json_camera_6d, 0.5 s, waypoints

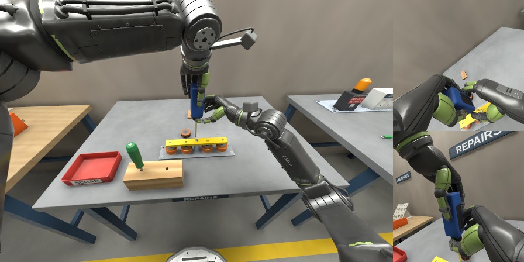R 9 -61 461, -85 29 44, -11 -92 38, 41, tips 17 21 124, 20 80 125, 4 74 125, -12 71 122, -28 73 109. L 9 -105 426, 0 75 67, 8 66 -74, 36, tips 14 -21 124, 21 -72 126, 4 -73 125, -12 -72 122, -27 -69 109. Base. Head -4 41. Camera 462, 0 -76 -65
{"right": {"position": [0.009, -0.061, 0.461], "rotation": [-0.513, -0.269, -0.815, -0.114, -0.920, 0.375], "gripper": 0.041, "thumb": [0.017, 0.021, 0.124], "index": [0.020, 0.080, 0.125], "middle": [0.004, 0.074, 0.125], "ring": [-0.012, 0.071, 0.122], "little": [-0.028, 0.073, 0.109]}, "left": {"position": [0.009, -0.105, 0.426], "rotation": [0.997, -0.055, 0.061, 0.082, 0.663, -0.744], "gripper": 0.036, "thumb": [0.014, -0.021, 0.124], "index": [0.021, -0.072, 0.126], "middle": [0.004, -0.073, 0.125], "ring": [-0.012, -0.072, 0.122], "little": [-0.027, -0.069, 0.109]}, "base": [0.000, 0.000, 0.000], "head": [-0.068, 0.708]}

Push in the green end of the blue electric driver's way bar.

{"right": {"position": [0.009, -0.060, 0.461], "rotation": [-0.515, -0.262, -0.816, -0.119, -0.921, 0.371], "gripper": 0.066, "thumb": [0.016, 0.001, 0.125], "index": [0.020, 0.097, 0.125], "middle": [0.004, 0.092, 0.125], "ring": [-0.012, 0.089, 0.122], "little": [-0.028, 0.093, 0.109]}, "left": {"position": [0.009, -0.106, 0.425], "rotation": [0.997, -0.056, 0.060, 0.082, 0.661, -0.746], "gripper": 0.021, "thumb": [0.016, -0.056, 0.112], "index": [0.020, -0.052, 0.120], "middle": [0.004, -0.062, 0.122], "ring": [-0.012, -0.068, 0.121], "little": [-0.027, -0.069, 0.109]}, "base": [0.000, 0.000, 0.000], "head": [-0.068, 0.708]}
